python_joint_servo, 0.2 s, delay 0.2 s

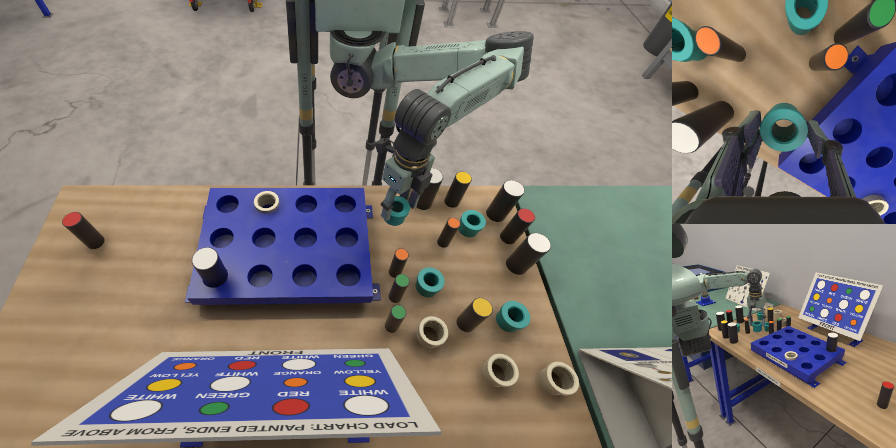R joints -75 107 72 118 -113 -97 -85, 611 83 124, 0 1 -100, 62 -79 0, 57. Torso joints 618. Base. Camera 1078 -81 770, -54 3 -84, 2 100 3
arm.servo_j([-1.311, 1.864, 1.255, 2.067, -1.974, -1.698, -1.492])
arm.gripper.move(0.057)
torso.move(0.618)
base.move(0.000, 0.000, 0.000)

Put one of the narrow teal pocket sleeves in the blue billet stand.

arm.servo_j([-1.109, 1.945, 1.232, 2.108, -2.062, -1.651, -1.746])
arm.gripper.move(0.048)
